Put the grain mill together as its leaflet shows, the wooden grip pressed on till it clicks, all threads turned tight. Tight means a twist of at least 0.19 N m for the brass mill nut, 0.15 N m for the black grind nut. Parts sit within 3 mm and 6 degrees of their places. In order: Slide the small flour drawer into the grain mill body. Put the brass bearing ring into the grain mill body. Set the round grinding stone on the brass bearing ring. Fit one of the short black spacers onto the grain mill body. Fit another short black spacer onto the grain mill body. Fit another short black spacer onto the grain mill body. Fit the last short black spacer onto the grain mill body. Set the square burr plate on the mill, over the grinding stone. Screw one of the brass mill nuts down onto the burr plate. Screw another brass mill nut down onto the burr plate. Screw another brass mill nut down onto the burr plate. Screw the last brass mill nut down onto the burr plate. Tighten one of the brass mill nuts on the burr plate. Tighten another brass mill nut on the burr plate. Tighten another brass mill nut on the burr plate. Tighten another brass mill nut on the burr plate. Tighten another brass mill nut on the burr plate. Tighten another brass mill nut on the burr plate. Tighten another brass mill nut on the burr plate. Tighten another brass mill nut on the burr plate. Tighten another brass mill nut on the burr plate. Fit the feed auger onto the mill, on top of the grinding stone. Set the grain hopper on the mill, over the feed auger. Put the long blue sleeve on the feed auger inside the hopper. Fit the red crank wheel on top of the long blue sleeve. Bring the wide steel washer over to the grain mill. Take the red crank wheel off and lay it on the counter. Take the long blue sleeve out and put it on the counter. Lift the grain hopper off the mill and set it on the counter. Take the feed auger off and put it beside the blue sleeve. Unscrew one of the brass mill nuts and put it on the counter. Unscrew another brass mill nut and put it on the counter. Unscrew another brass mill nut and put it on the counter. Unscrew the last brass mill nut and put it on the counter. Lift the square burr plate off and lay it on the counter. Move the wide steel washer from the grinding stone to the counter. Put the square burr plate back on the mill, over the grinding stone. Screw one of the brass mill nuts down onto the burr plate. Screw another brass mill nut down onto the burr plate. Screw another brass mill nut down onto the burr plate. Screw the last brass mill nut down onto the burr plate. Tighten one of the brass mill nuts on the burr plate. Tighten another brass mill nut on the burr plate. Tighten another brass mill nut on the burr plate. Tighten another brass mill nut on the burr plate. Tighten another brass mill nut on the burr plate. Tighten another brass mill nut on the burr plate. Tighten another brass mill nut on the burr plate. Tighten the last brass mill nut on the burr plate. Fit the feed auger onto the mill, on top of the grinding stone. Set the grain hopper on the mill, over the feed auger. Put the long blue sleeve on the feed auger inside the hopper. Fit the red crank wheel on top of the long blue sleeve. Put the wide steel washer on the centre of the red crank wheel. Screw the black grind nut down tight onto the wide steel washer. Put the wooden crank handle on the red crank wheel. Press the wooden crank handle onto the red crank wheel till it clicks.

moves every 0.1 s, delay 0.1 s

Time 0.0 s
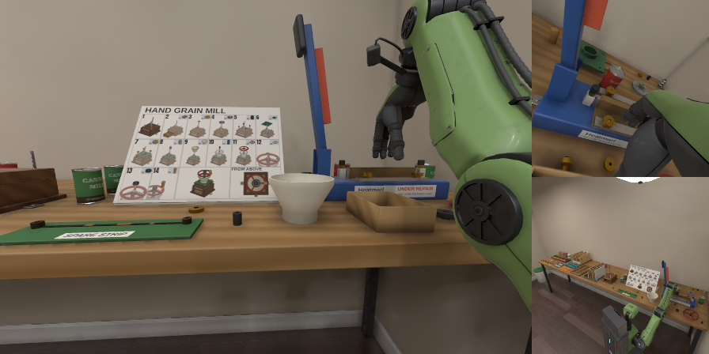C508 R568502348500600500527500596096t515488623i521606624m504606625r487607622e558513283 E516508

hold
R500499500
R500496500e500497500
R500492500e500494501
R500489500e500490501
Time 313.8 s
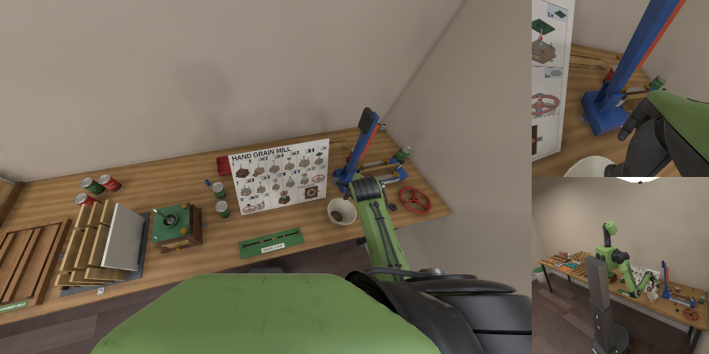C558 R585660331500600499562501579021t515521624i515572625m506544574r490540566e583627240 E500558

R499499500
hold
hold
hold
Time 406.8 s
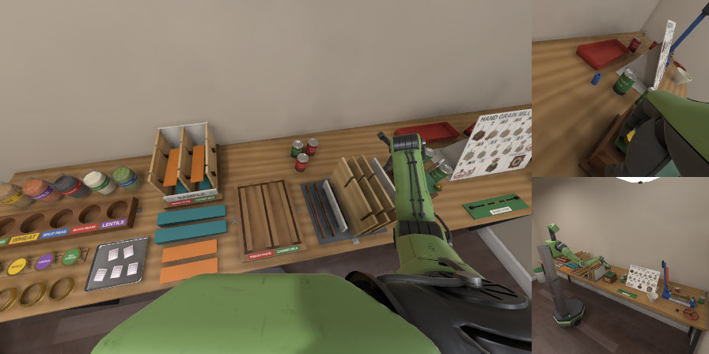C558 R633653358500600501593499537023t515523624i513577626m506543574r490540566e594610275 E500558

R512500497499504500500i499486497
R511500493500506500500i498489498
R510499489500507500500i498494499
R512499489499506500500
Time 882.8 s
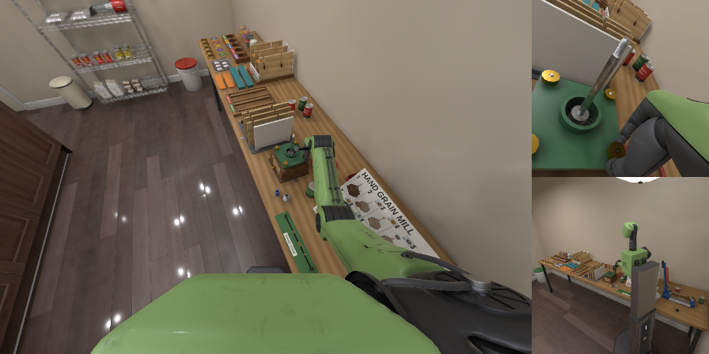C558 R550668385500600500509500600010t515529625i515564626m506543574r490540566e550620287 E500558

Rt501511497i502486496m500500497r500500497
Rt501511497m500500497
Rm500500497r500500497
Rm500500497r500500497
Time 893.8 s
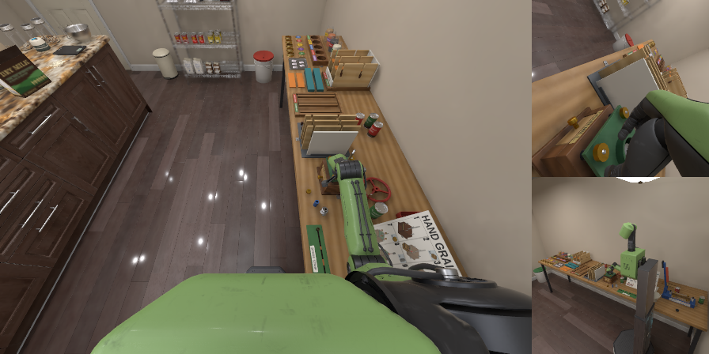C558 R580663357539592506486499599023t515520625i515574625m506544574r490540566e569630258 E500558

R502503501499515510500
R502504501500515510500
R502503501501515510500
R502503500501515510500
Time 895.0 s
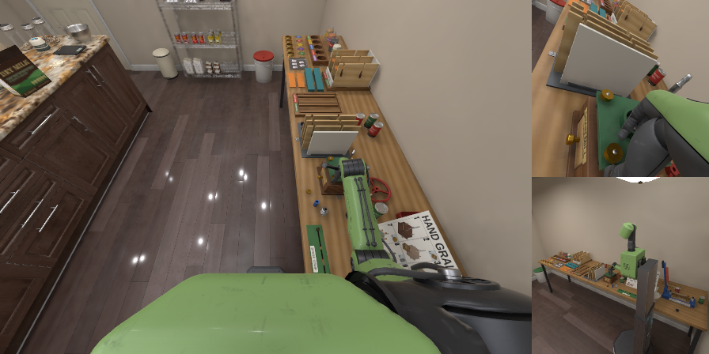C558 R581668357496600503552499585023t515520625i515574625m506544574r490540566e572628260 E500558

R501503499505511507500
R501503499504510506500
R501502499502506504500
R500501500501502501500
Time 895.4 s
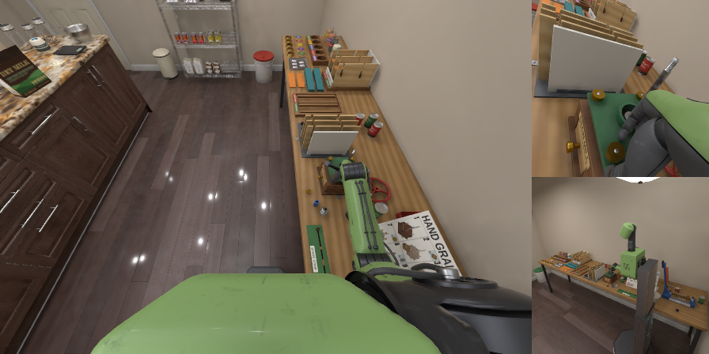C558 R581669357488599510563500578023t515520625i515574625m506544574r490540566e572629258 E500558

hold
hold
Rt501505500i500497500
Ri500496500
Rt500505500
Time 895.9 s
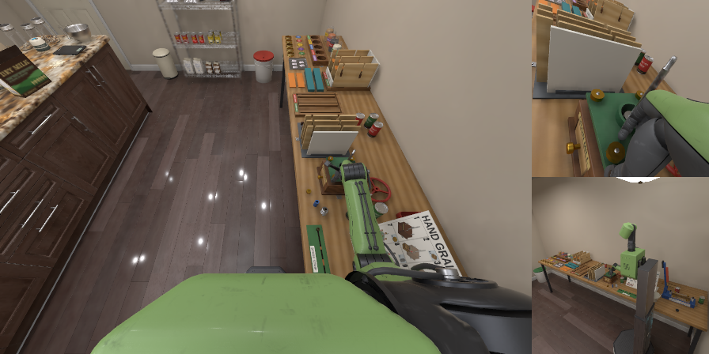C558 R581669357488599510563500578022t515521625i515573625m506544574r490540566e573629258 E500558

Rt500505500i500496500
Rt500504500i500496500
Rt500505500i500496500
Rt500499500i500496500
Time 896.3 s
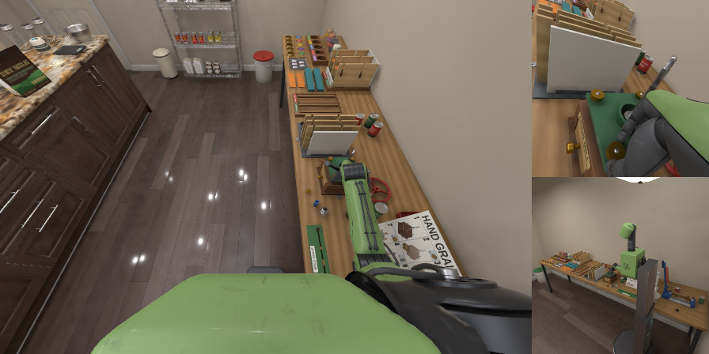C558 R581669357488599510563500578014t515527625i515568625m507544574r490540566e573629258 E500558

Ri500496500
Ri500496500
R500500500t501509498i501494498
Rt502521494i503483494m500500497r500500497
Rt502526491i503479491
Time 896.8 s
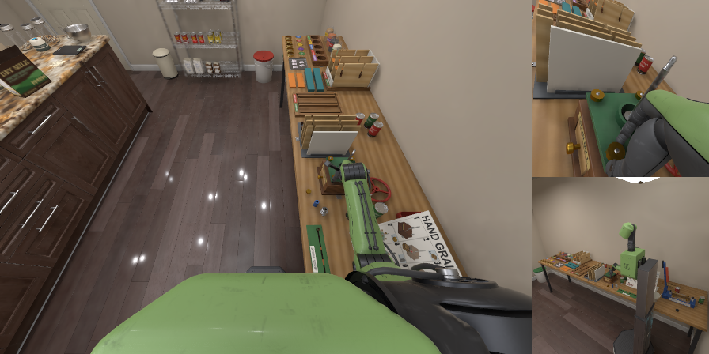C558 R581669357488599510563500578012t515527625i515564625m507544574r490540566e572629258 E500558

R500499500500499499500i503479492m500500497r500500497
R499499501497494496500t502520494i503482494m500500497r500500497
R497499502495489493500t504520493i504481493m500500497r500500497
R496499503494486491500t504523492i504478491m500500497r500500497
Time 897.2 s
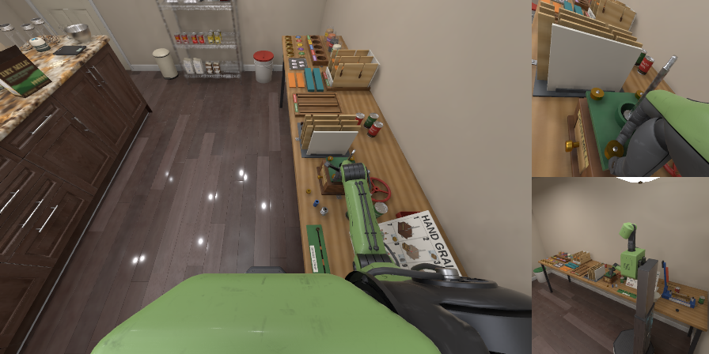C558 R581669356490599508560500580007t514532624i515563624m507544571r490540562e572629259 E500558

R496499503494484491500t504526490i505474489m500500497r500501497
R495499503495484491500t503529488i505471487m500500497
R495499503496484491500t503530487m500500497r500501497
R494499503497483491500i506471486m500500497r500501498
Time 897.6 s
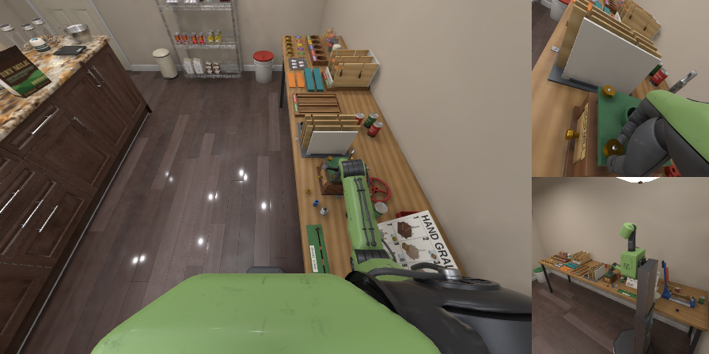C558 R581669356504600498540500592006t517532624i515563624m507544566r490541558e571628261 E500558

R494500503497483490500t501529487m500500497
R493500502498483490500
R493500502498483490500m500501499r500501499
R493500502499484490500
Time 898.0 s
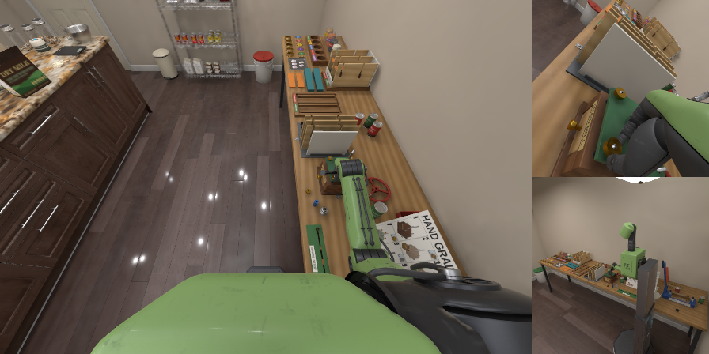C558 R581669356517598497521500598005t517533624i515563624m507544563r490542557e570629261 E500558

R493500501499484490500
R493500500500484490500
R492500500500484489500
R492500499501484489500
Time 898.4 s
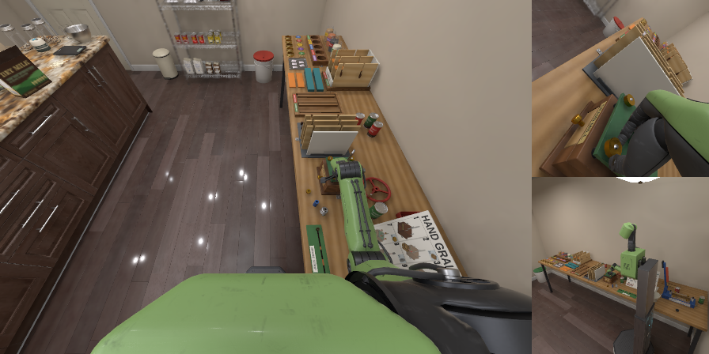C558 R581669357533594502495500600005t514534623i515562624m507545563r490543556e569630258 E500558

R493500498502484489500
R493500497502484489500
R493500497502486489500
R493499497501491493500
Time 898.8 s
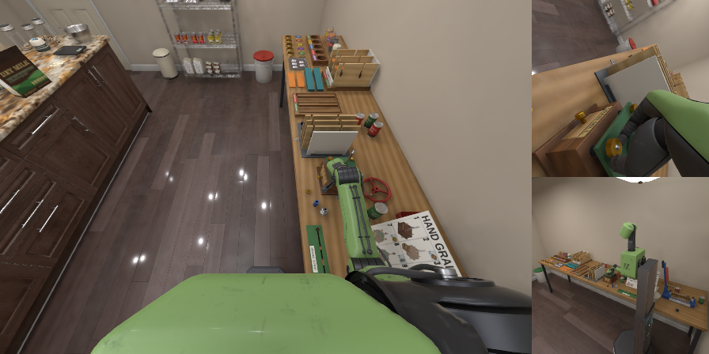C558 R581670357545589512476499597005t512534623i515562624m507545563r490543556e568631255 E500558

R494499498t507528488
hold
hold
R498499499
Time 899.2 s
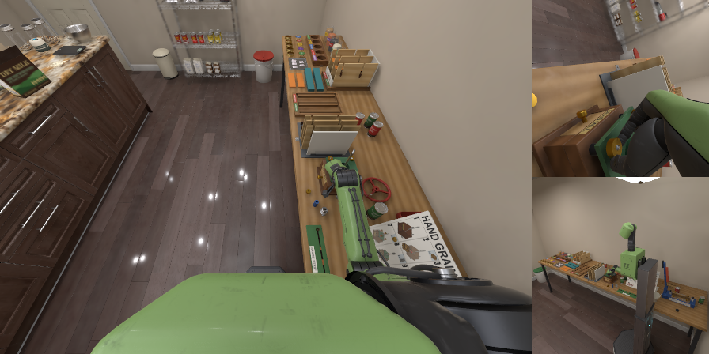C558 R581670357549586516468500595005t512534623i515562624m507545563r490543556e568631254 E500558

R498499499500500500500
hold
hold
Rt506524490i504476490
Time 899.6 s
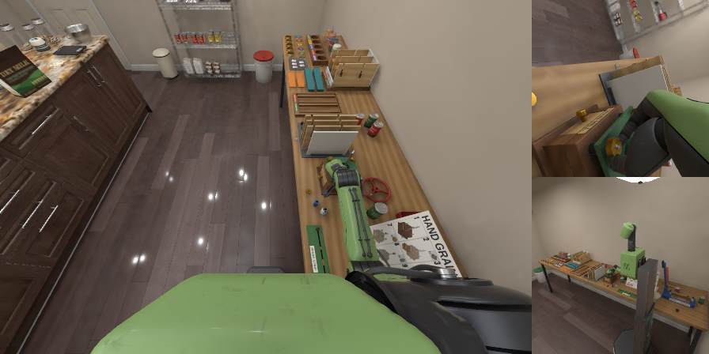C558 R581670357549585517468500595004t513534623i516562624m507545563r490543556e568631254 E500558

Rt503510497i502490497
Rt500499500i497500500
Rt502495501i493502500
Rt503490502i499504500
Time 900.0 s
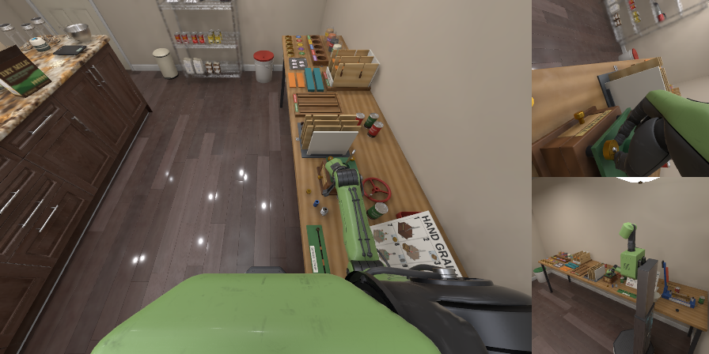C558 R581668357549585517468499595000t510539621i517562625m507545563r490543556e569631254 E500558

Rt503490502i499504500
Rt505486502i499506500m500499504r500499504
Rt506488502i499506500m500499506r500497506
Rt503493501m500500506r500497507
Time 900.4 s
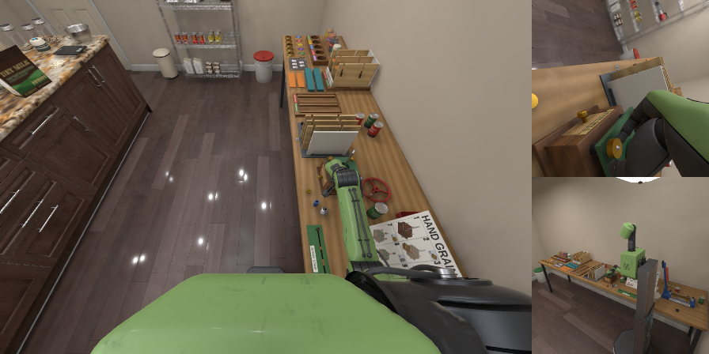C558 R581669357549586516468500595015t514526623i516568625m507544565r490542558e568631254 E500558

R496498500499504504500t501499501i500500501m499500506r500499506
R495498499498510509500m499500505r500500504
R497498500498513511500m500499504
R500499501498514511500m500500502r500500501
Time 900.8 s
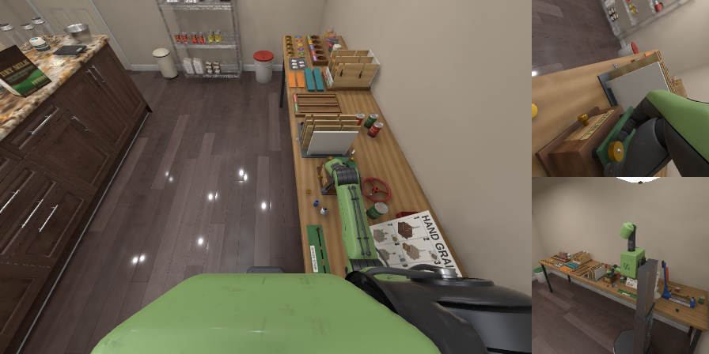C558 R580669356542590509479500598019t516523625i516570626m506544573r490540565e568631256 E500558

R501499501498515511500r500500501
R502499501499516511500m500500501
R502499501500516510500
R502499500500515510500
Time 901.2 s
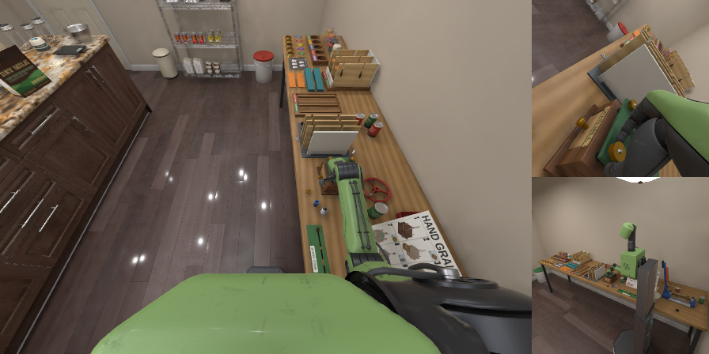C558 R580669356530596500499500600018t516523625i516570626m506543574r490540566e568630259 E500558

R502499501501515510500
R502500500501516510500
R502500500502516510500
R502499500503516509500
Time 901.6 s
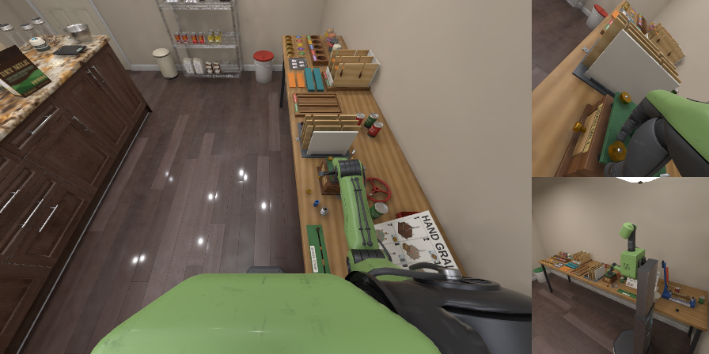C558 R580669356515599496522500598018t516523625i516570626m506543574r490540566e569629261 E500558

R502499500503515509500
R502500499504515509500
R502500499504516509500
R502500498505516509500
